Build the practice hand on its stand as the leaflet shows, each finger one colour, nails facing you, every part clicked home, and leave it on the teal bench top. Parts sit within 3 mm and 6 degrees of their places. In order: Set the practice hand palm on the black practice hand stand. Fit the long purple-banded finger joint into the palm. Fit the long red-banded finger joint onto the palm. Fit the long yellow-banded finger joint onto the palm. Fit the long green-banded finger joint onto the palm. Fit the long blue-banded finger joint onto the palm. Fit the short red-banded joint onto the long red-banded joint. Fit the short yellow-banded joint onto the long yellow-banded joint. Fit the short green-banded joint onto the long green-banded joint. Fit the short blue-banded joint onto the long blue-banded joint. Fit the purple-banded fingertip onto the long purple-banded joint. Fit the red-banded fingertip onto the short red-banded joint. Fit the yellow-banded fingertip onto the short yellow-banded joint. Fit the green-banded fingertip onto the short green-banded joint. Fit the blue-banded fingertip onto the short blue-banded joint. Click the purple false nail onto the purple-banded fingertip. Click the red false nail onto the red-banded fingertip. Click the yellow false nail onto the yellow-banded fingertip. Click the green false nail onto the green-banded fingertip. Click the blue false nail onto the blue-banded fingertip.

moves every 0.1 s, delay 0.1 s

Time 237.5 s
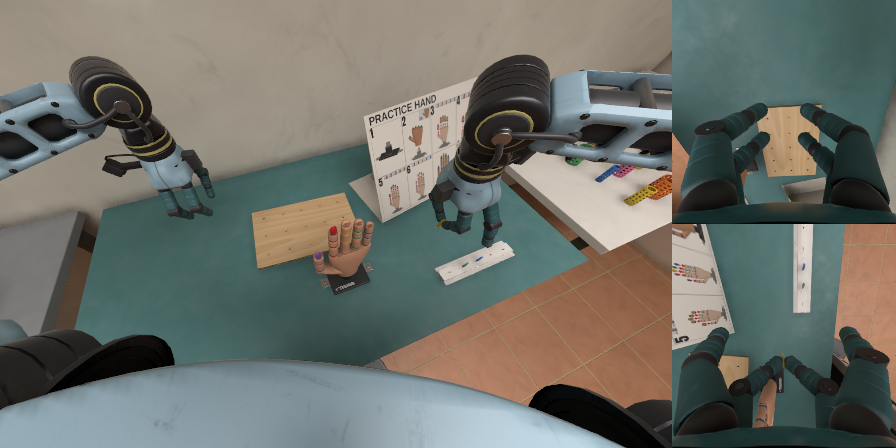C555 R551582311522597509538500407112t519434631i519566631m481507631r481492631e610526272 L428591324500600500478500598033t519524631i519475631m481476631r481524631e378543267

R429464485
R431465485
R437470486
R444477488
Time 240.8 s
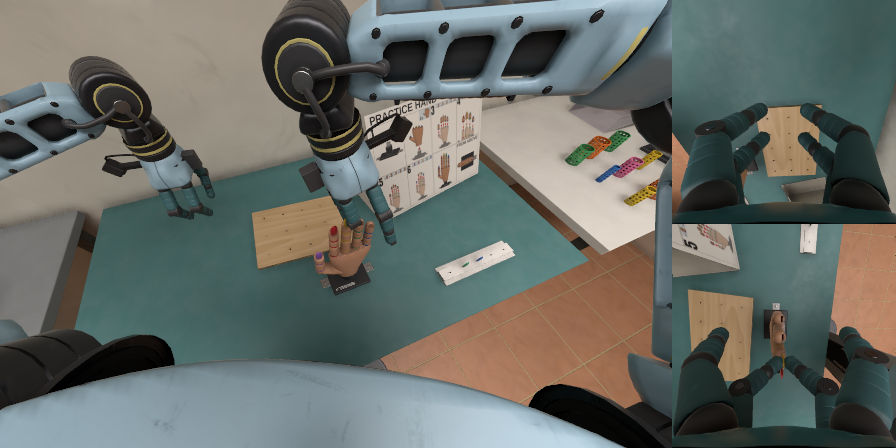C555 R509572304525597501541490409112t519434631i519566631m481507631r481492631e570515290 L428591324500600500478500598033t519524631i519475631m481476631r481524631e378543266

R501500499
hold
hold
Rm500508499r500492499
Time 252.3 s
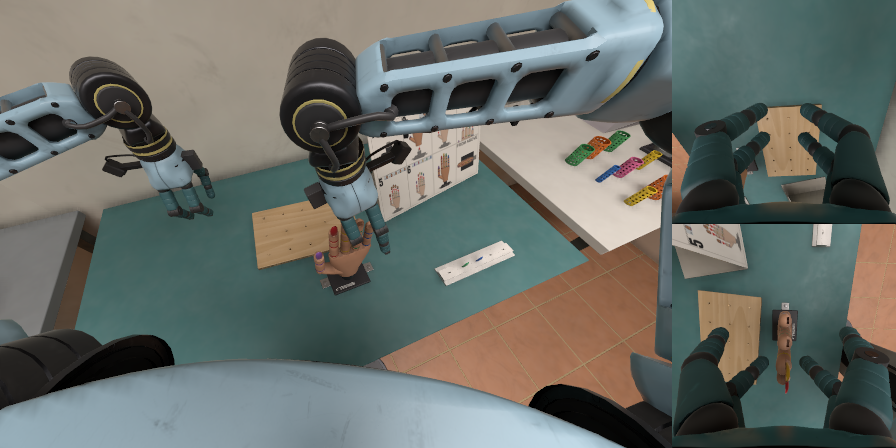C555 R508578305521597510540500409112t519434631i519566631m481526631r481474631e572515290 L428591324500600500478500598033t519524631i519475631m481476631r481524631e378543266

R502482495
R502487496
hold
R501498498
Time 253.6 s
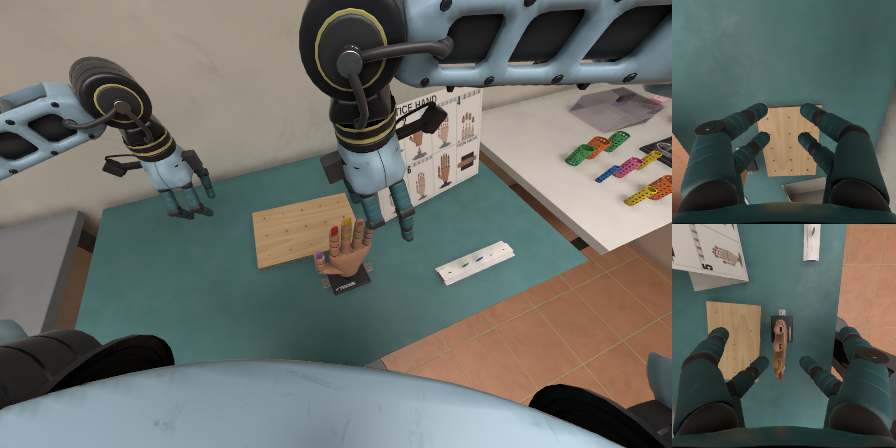C555 R517567305521597509538500408112t519434631i519566631m481526631r481474631e581512286 L428591324500600500478500598033t519524631i519475631m481476631r481524631e379543267

R566543504
R567545504
R567546504
R567547504
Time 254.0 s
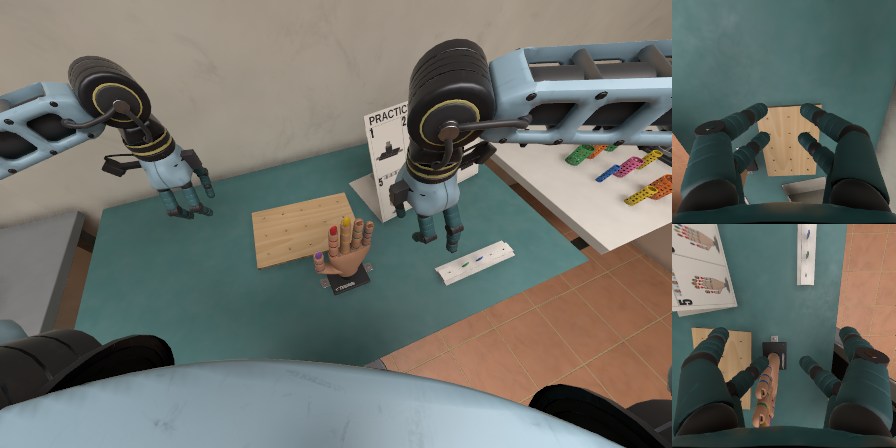C555 R539582307520597509538501408112t519434631i519566631m481526631r481474631e600521280 L428591324500600500478500598033t519524631i519475631m481476631r481524631e378543266

R567547503e542531463
R567547503
R567547503
R564547504
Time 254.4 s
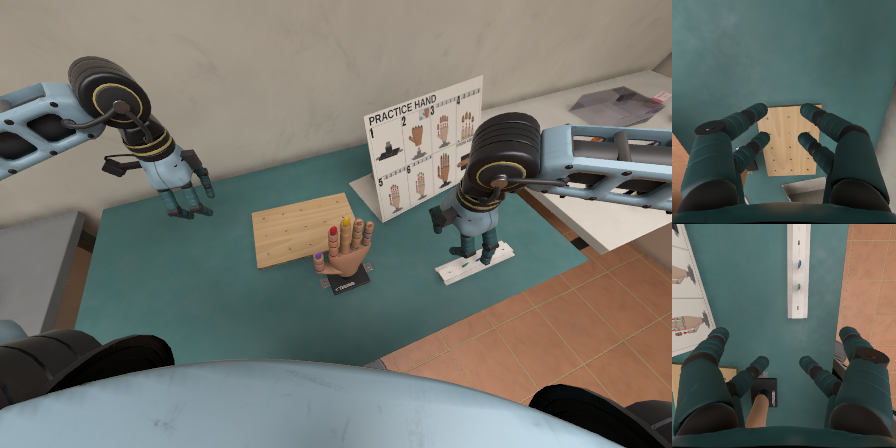C555 R562599309520598508538500407112t519434631i519566631m481526631r481474631e617533267 L428591324500600500478500598033t519524631i519475631m481476631r481524631e378543266

R559546503
R547544502
R535540501
R521533501
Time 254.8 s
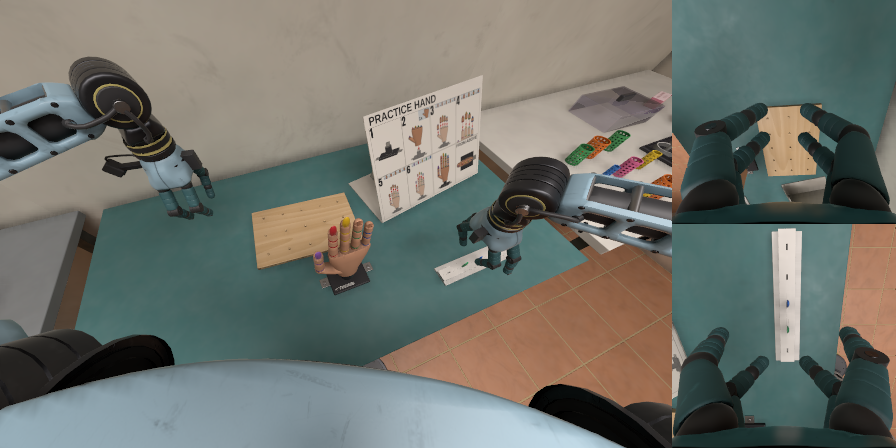C555 R583615311520598508538500407112t519434631i519566631m481526631r481474631e624543254 L428591324500600500478500598033t519524631i519475631m481476631r481524631e378543267

R510526501
R503515500
hold
R500501499
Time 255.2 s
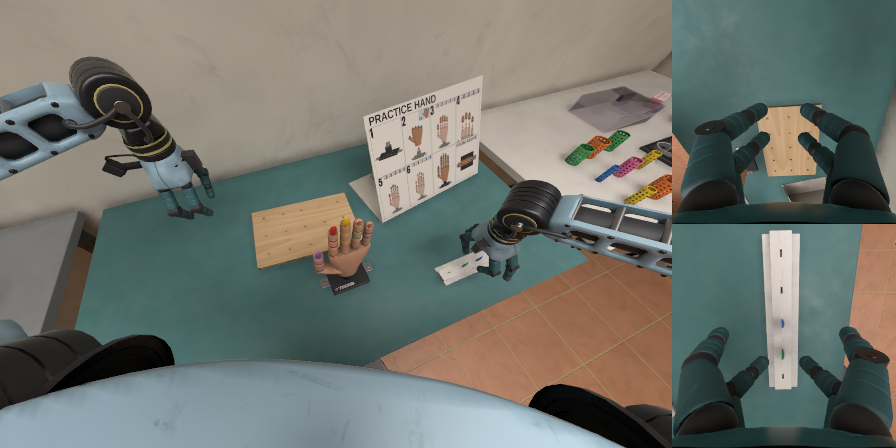C555 R588625311521597508538500407112t519434631i519566631m481526631r481474631e625546253 L428591324500600500478500598033t519524631i519475631m481476631r481524631e378543267

hold
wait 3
R499500500
hold
hold
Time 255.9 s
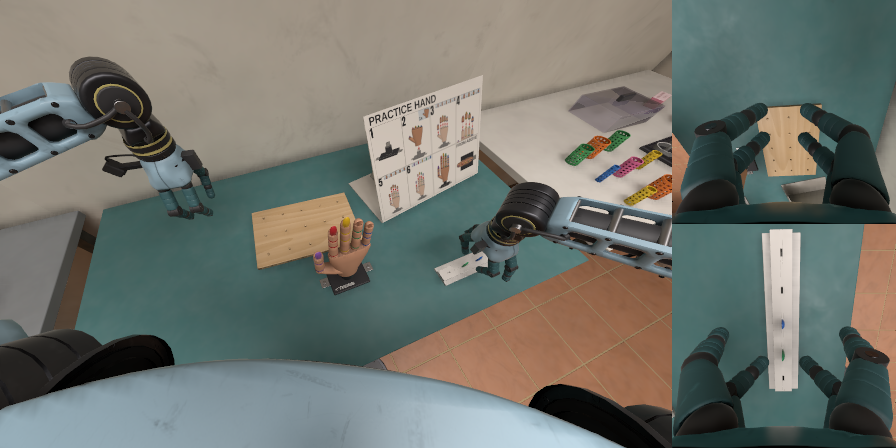C555 R588626311521597509538500408112t519434631i519566631m481526631r481474631e625546253 L428591324500600500478500598033t519524631i519475631m481476631r481524631e378543267

hold
R500499499m500494500r500506500
hold
hold
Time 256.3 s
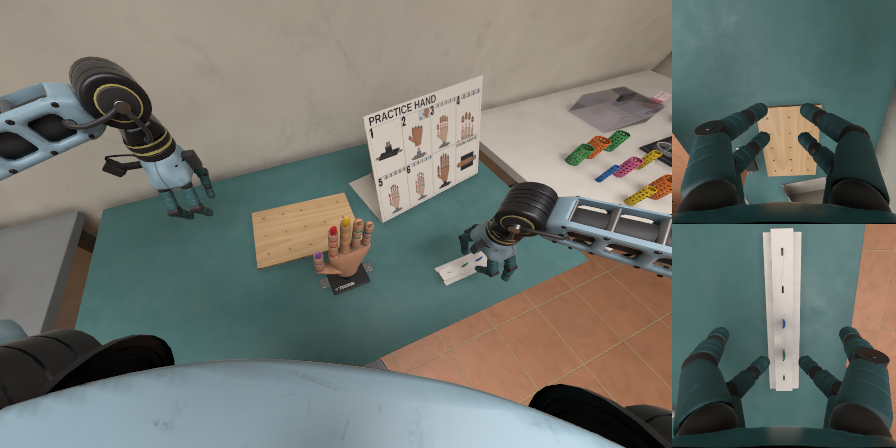C555 R588626312521597509538500408112t519434631i519566631m481523631r481477631e625546253 L428591324500600500478500598033t519524631i519475631m481476631r481524631e378543267

hold
hold
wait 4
R500506499
R499513499500499500500
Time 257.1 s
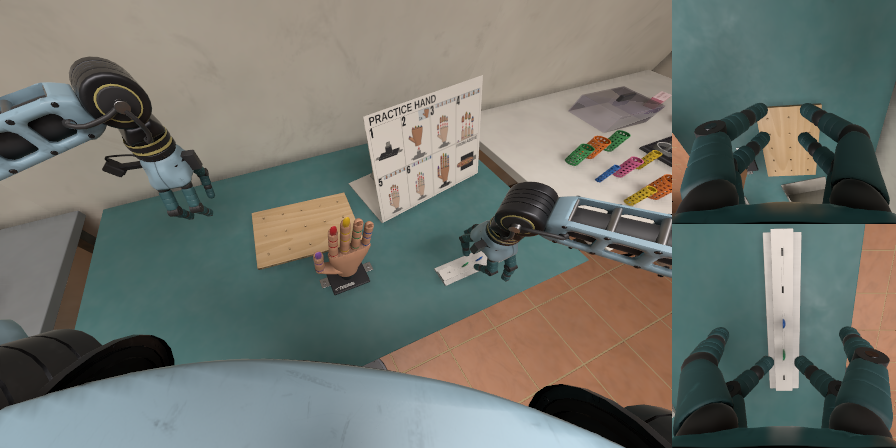C555 R588626312521597509538500408112t519434631i519566631m481520631r481480631e625546253 L428591324500600500478500598033t519524631i519475631m481476631r481524631e378543267

R499515499
R499511499
R500506499
hold
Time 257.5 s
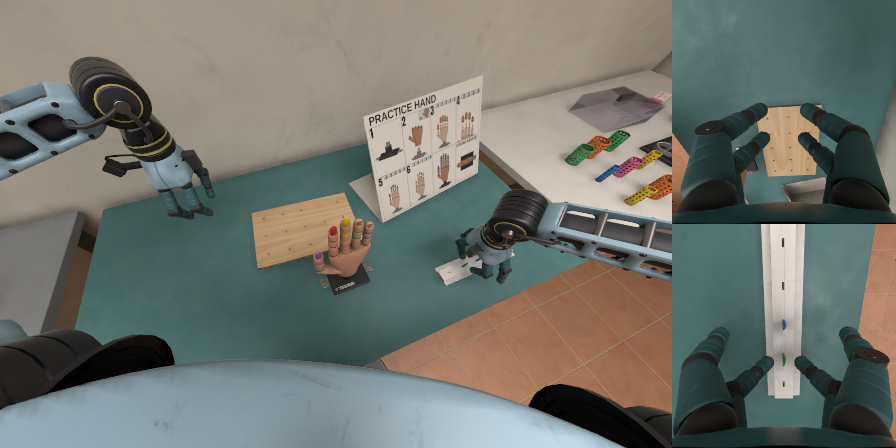C555 R588630312521597509539500408112t519434631i519566631m481520631r481480631e624547255 L428591324500600500478500598033t519524631i519475631m481476631r481524631e378543266

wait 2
Rm500491500r500510500
hold
Rm500490500r500510499
Rm500492499r500507499
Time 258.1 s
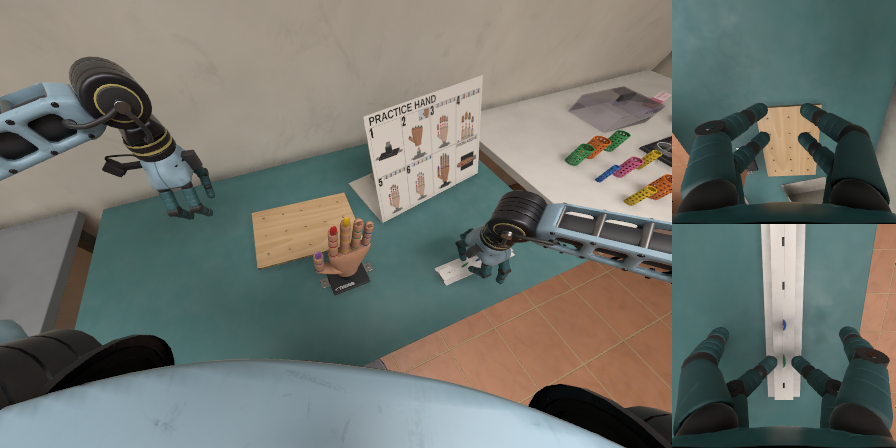C555 R588631312521597509539500408112t519434631i519566631m481514631r481486631e624547255 L428591324500600500478500598033t519524631i519475631m481476631r481524631e378543267

Rr500505499
hold
Rm500495499r500505499
Rm500493498r500507498
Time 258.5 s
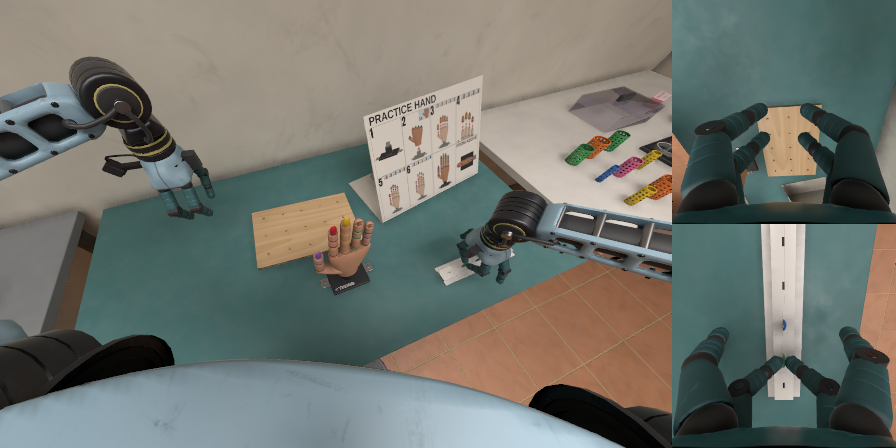C555 R588631312521597509539500408112t519434631i519566631m481509631r481491631e624547255 L428591324500600500478500598033t519524631i519475631m481476631r481524631e378543267

Rm500491497r500508497
Rm500490496r500509496
Rm500489495r500510495
Rm500488494r500511494
hold
R500499499
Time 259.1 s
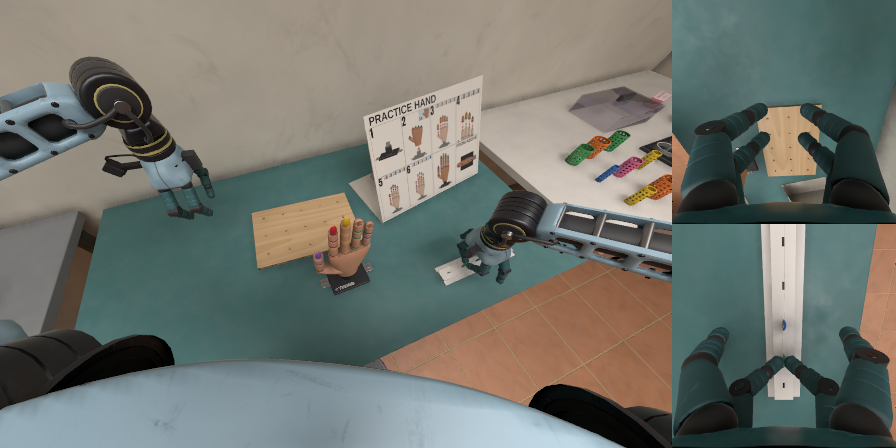C555 R588631312521597509539500408112t519434631i519566631m481507631r481493631e624547255 L428591324500600500478500598033t519524631i519475631m481476631r481524631e378543267

R500497499
R500495499
R500494499
R500494499
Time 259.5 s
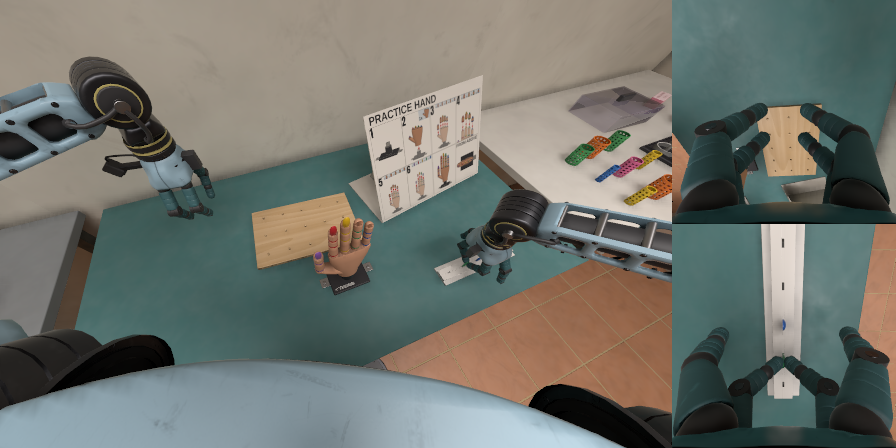C555 R588630312521597509539500408112t519434631i519566631m481507631r481492630e625547255 L428591324500600500478500598033t519524631i519475631m481476631r481524631e378543267

R500495499
hold
hold
hold
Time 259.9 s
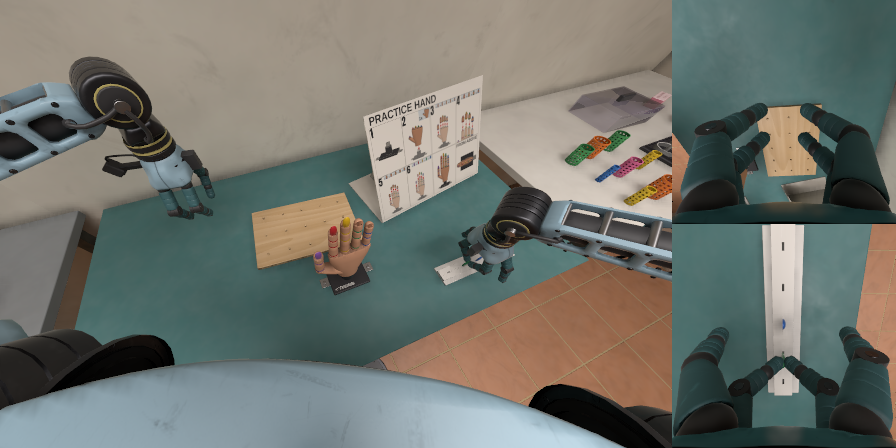C555 R588628312521597509539500408112t519434631i519566631m481507631r481492630e625547254 L428591324500600500478500598033t519524631i519475631m481476631r481524631e378543267

R499489499
R497476499
R486461498
R473452497
R457448496
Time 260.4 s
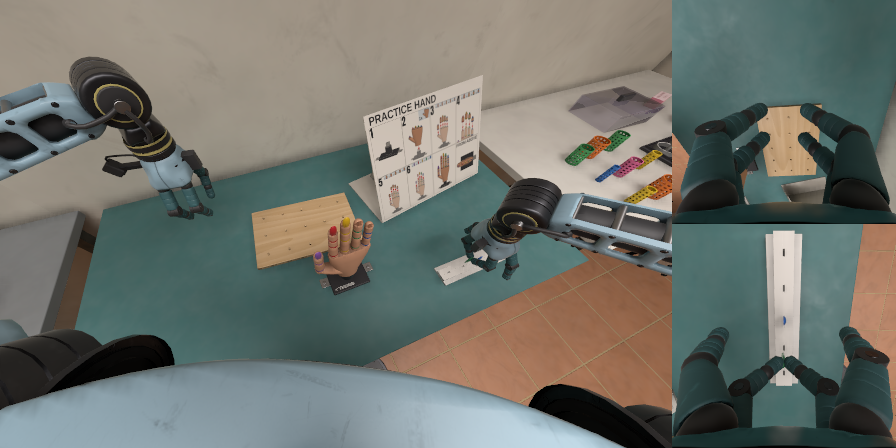C555 R586621311521597509539500408112t519434631i519566631m481507631r481492630e625546253 L428591324500600500478500598033t519524631i519475631m481476631r481524631e378543267

R447449495499500500500
R441451494
R439452494e471469542
R438453493
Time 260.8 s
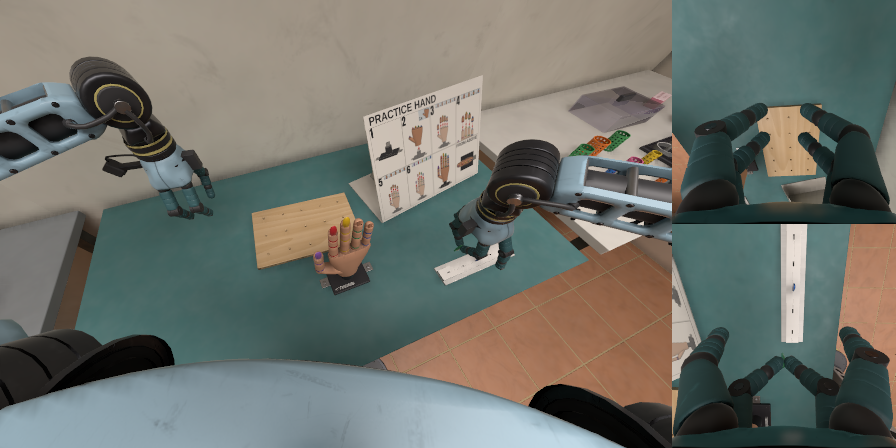C555 R569603310521597509539500408112t519434631i519566631m481507631r481493630e621539262 L428591324500600500478500598033t519524631i519475631m481476631r481524631e378543267

R437453493
R437453493
R437453494
R439455494
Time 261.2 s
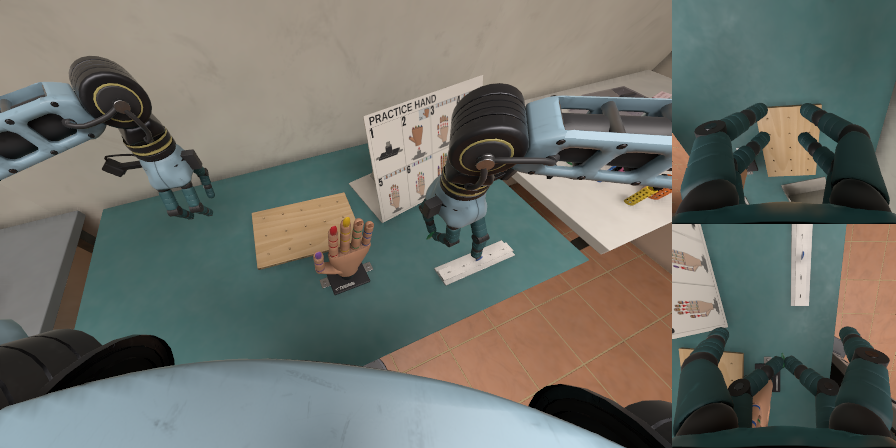C555 R548586308522597509539500408112t519434631i519566631m481507631r481493630e607527276 L428591324500600500478500598033t519524631i519475631m481476631r481524631e378543267

R441458494e450471521
R447463494500501501500
R454471494
R463483495
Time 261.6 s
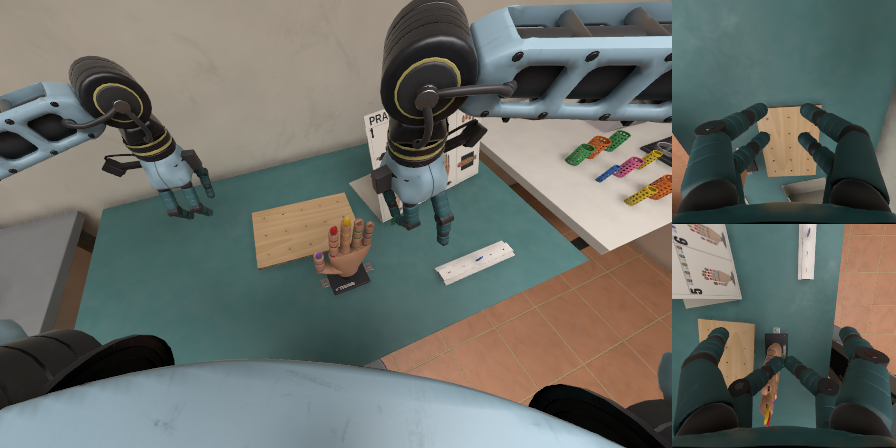C555 R527571306522597509538500408112t519434631i519566631m481507631r481493630e590516284 L428591324500600500478500598033t519524631i519475631m481476631r481524631e378543266

R472495496
R483507497
R493513498
R499512499
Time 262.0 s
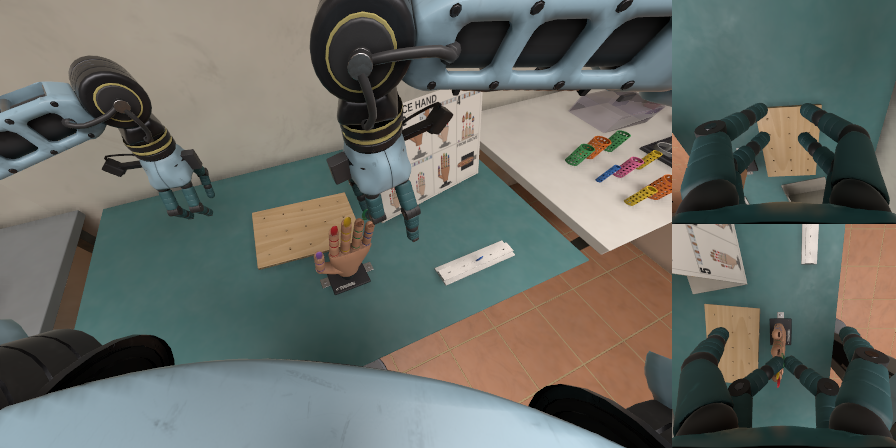C555 R516568305522597509538500407112t519434631i519566631m481507631r481493630e580514287 L428591324500600500478500598033t519524631i519475631m481476631r481524631e379543267

hold
hold
hold
R499500503495495499500
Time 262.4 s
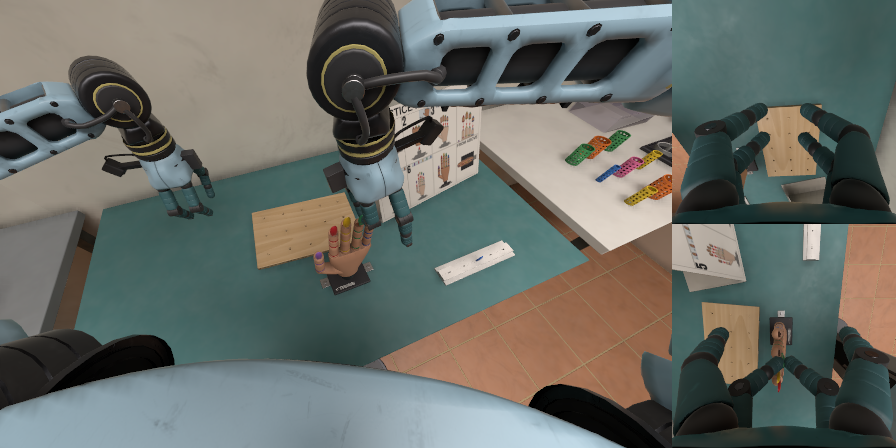C555 R515571305521597509538500407112t519434631i519566631m481507631r481493630e579515288 L428591324500600500478500598033t519524631i519475631m481476631r481524631e378543266

R498500506492492497500
R498501507492492497500
R499502504
R501502501
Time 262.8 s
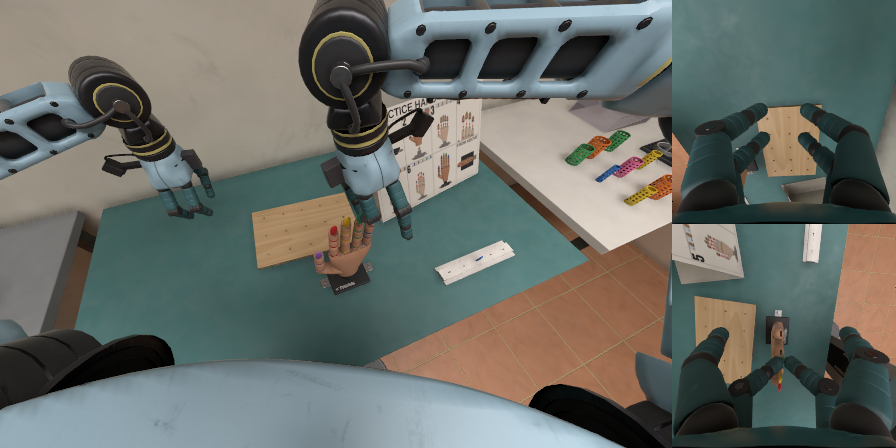C555 R514571307523597503544492411112t519434631i519566631m481507631r481493630e577516290 L428591324500600500478500598033t519524631i519475631m481476631r481524631e378543266

R502503499
R502503499
R501504499
R500503499
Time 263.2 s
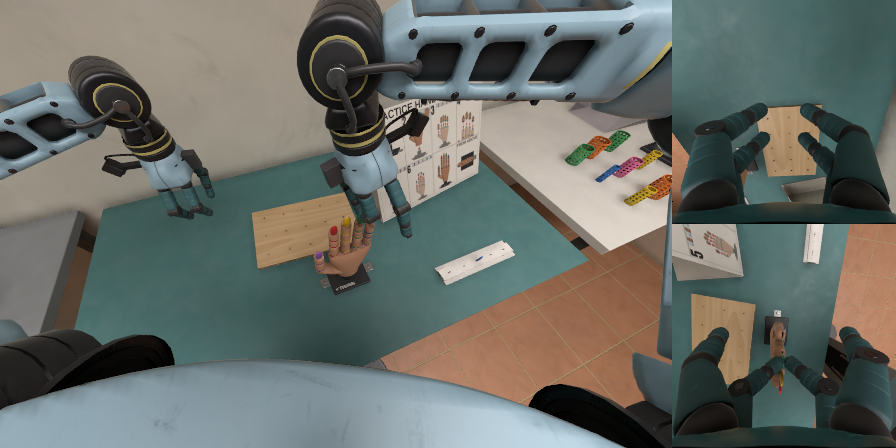C555 R514572307524597502545491411112t519434631i519566631m481507631r481493630e576517290 L428591324500600500478500598033t519524631i519475631m481476631r481524631e378543267

R500503499
R501502499
hold
hold
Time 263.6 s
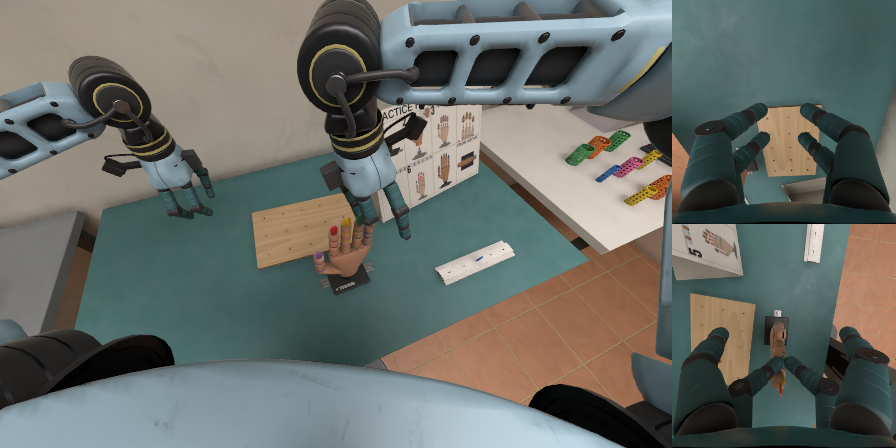C555 R514573307524597502545491411112t519434631i519566631m481507631r481493630e576517291 L428591324500600500478500598033t519524631i519475631m481476631r481524631e378543266

hold
hold
hold
hold
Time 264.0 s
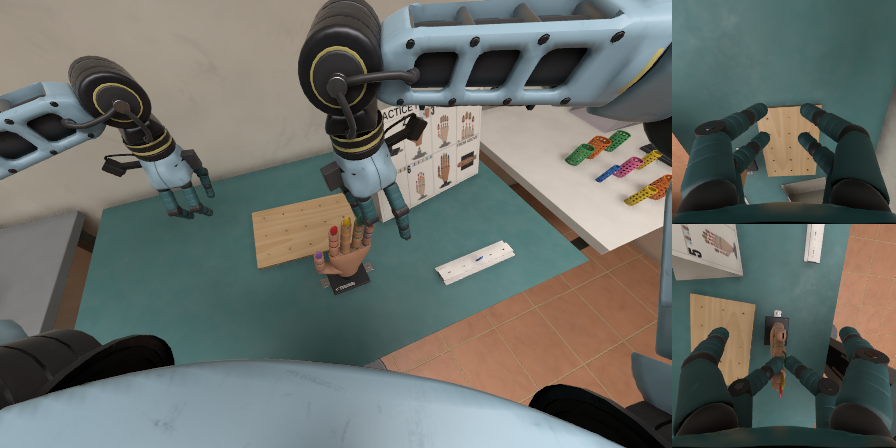C555 R514573307524597502545491411112t519434631i519566631m481507631r481493630e576518291 L428591324500600500478500598033t519524631i519475631m481476631r481524631e378543266

R502499498
hold
hold
R501500499
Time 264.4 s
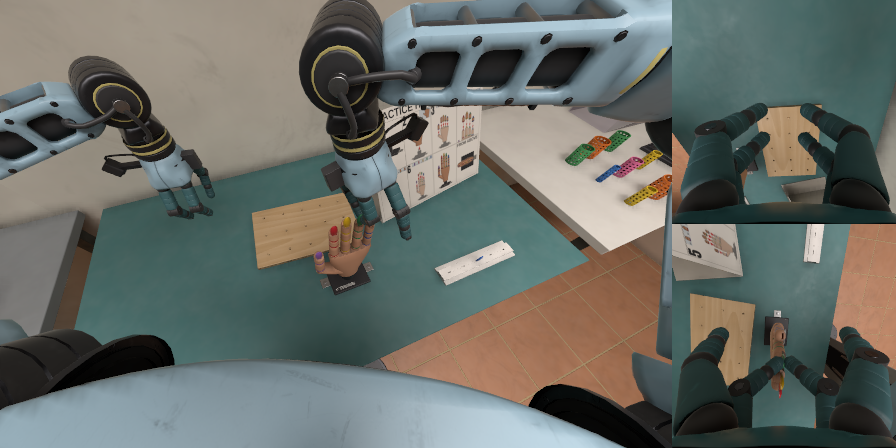C555 R515573307524597502545491411112t519434631i519566631m481507631r481493630e577517290 L428591324500600500478500598033t519524631i519475631m481476631r481524631e378543266

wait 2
Rm500508499r500492499
Rm500507499r500493499
Rm500507498r500493498
Rm500507500r500493500
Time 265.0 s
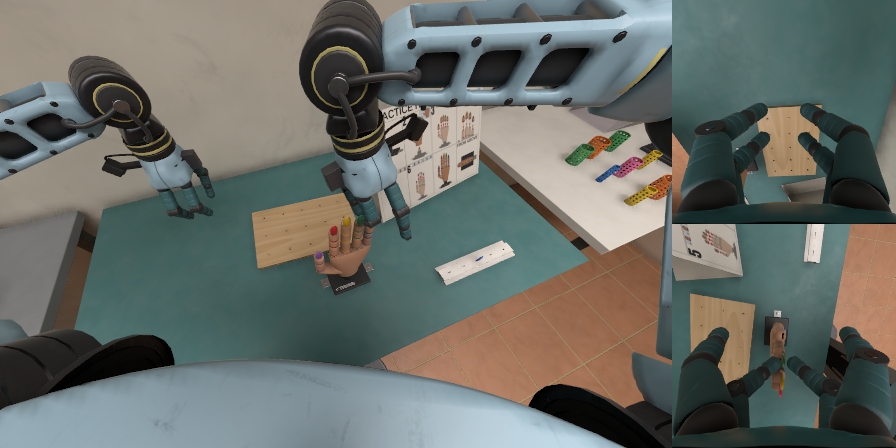C555 R515573307524597502545491411112t519434631i519566631m481512630r481487629e577517290 L428591324500600500478500598033t519524631i519475631m481476631r481524631e378543266

Rm500503501r500497501
Rm500501502r500499502
Rr500501502
hold
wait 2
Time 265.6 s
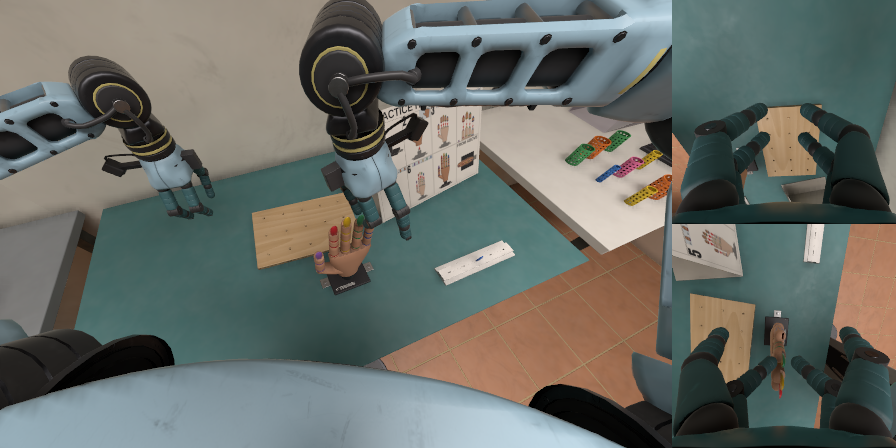C555 R515573307524597502545491411112t519434631i519566631m481516631r481484631e577517290 L428591324500600500478500598033t519524631i519475631m481476631r481524631e378543266

R501500497505505502500
R501500496508509504500
R501499496508508504500
R501499497504504502500
hold
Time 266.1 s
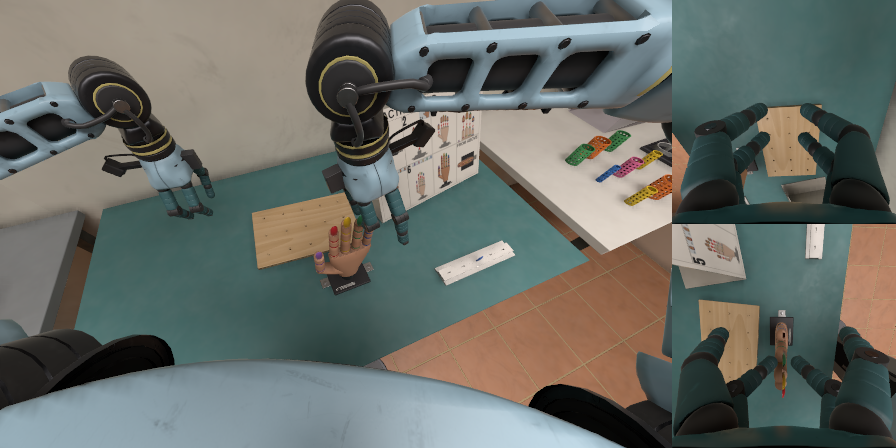C555 R514573306521598508539499408112t519434631i519566631m481516631r481484631e579516289 L428591324500600500478500598033t519524631i519475631m481476631r481524631e378543266

hold
R500500500
R500500501
hold
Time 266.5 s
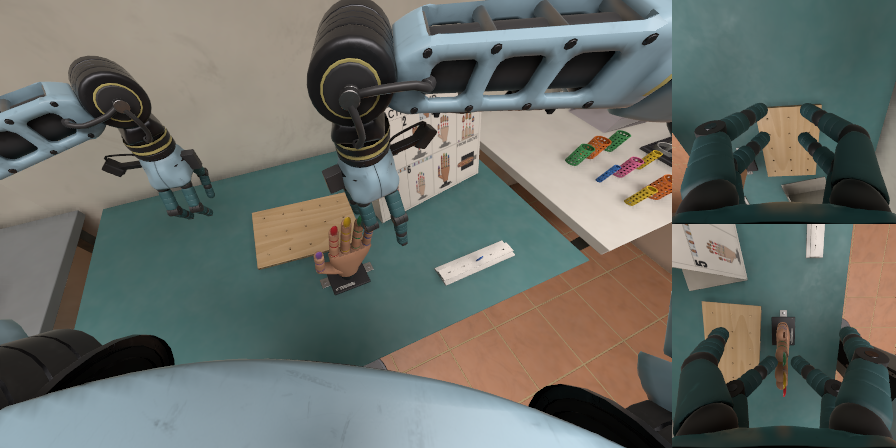C555 R514573307521597508538500407112t519434631i519566631m481516631r481484631e579516289 L428591324500600500478500598033t519524631i519475631m481476631r481524631e378543266

hold
R501500499
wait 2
Rm500484493r500516493
hold
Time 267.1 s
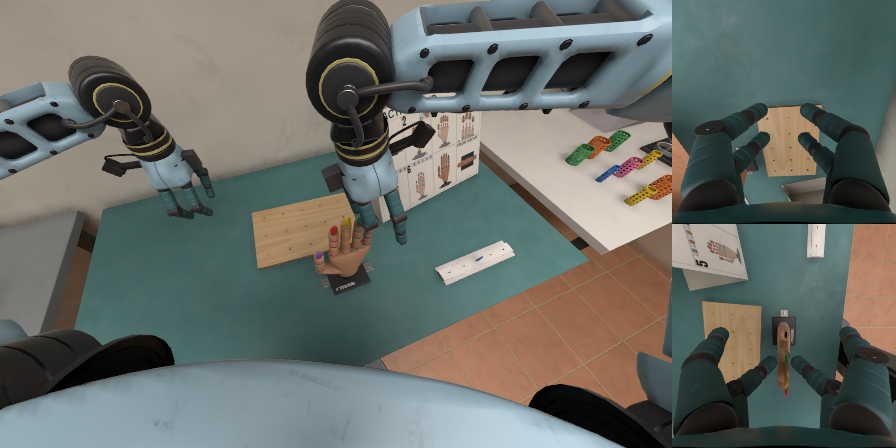C555 R514573307521597508538500407112t519434631i519566631m481516631r481484631e578516289 L428591324500600500478500598033t519524631i519475631m481476631r481524631e378543266

Rm500484492r500516492
Rm500485491r500515491
hold
Rm500485492r500515492
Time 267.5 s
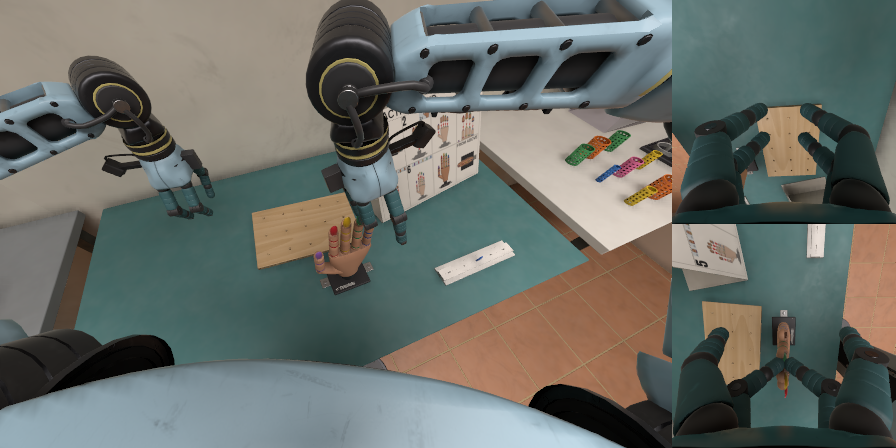C555 R514573307521597508538500407112t519434631i519566631m481507628r481493628e578516289 L428591324500600500478500598033t519524631i519475631m481476631r481524631e378543266

hold
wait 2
R501501499500496500500
R501502500500492500500
R501503500
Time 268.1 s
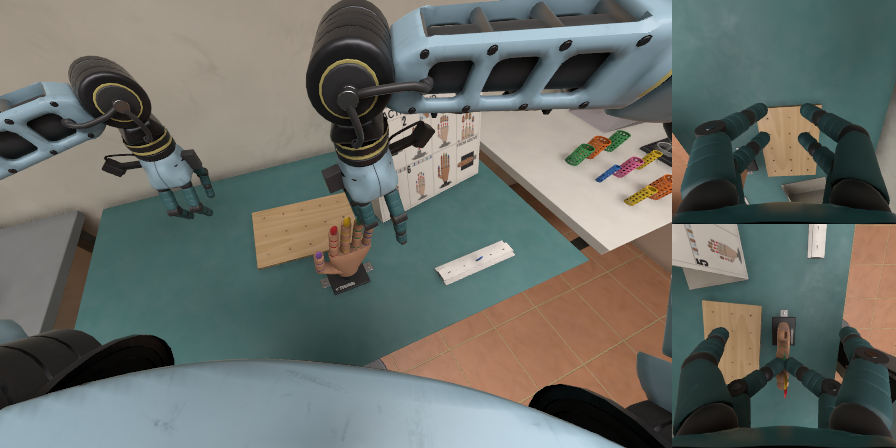C555 R514574307521597509540500408112t519434631i519566631m481507627r481493627e578516289 L428591324500600500478500598033t519524631i519475631m481476631r481524631e378543267

R501503499500496500500
R501505499
R501507499
R502508500
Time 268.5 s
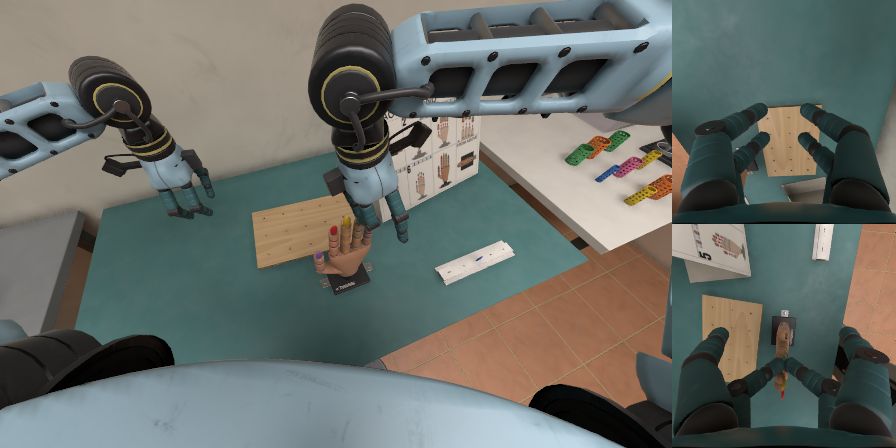C555 R514574307520597510545500411112t519434631i519566631m481507627r481493627e579517290 L428591324500600500478500598033t519524631i519475631m481476631r481524631e378543267

R502509500
hold
hold
R501502500
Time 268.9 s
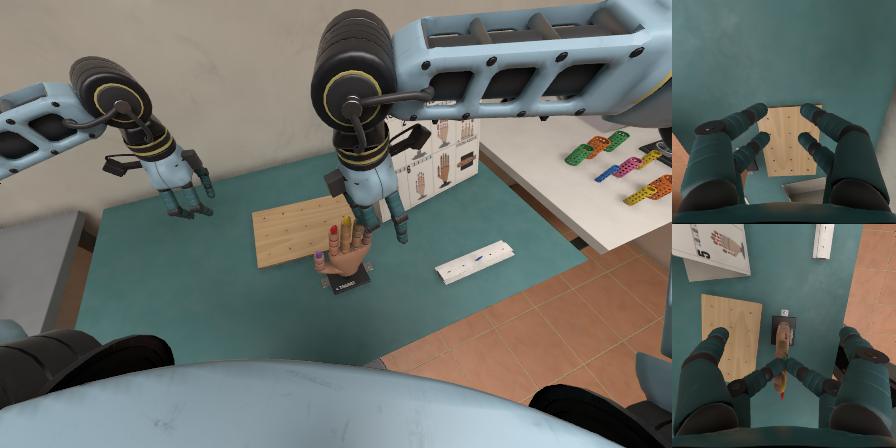C555 R514575308519598510545500411112t519434631i519566631m481507627r481494627e579518290 L428591324500600500478500598033t519524631i519475631m481476631r481524631e378543267

R501498500
R501497500
R501498499
hold
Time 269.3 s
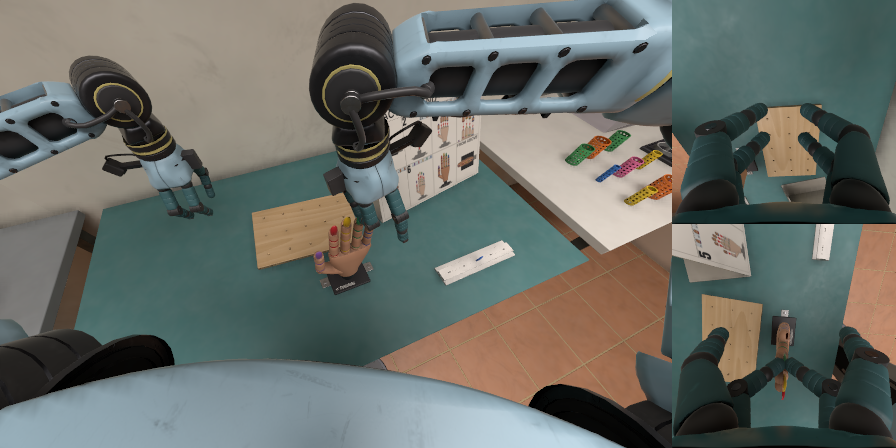C555 R514574307520598509545499411112t519434631i519566631m481508627r481494627e579517290 L428591324500600499478501598033t519524631i519475631m481476631r481524631e378543267

hold
Rm500509500r500491500
Rm500507498r500493498
Rm500507498r500493498
